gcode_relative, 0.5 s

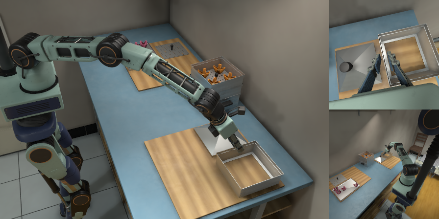R 684 -477 929, 50 -9 -86, 1 -99 10, 24. Base. Camera 118 -1148 1822, 28 71 -65, 93 -37 0

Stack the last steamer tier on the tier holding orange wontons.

G91 G1 X0.3 Y-1.1 Z-18.1
